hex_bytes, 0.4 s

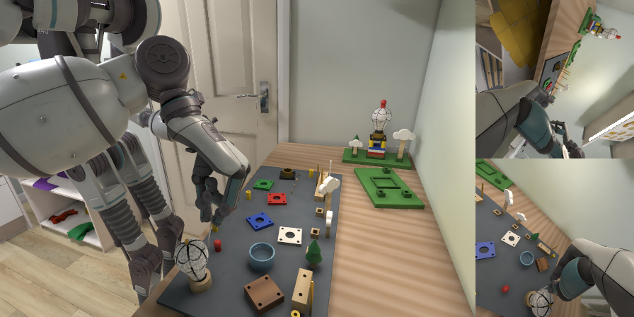R -62 256 352, -23 96 -14, 87 14 -47, 0, tips 22 46 153, 25 66 155, 9 55 83. L -97 269 869, 10 -62 -77, -60 -66 45, 119, tips 21 14 152, 30 -130 154, 6 -130 154. Base. Camera 415, -3 40 92, 100 7 0

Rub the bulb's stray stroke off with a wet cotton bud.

7FD7EF7EE800800800FFF800800800800800800800800800800800800800800800000800800800800800800800800800800800800
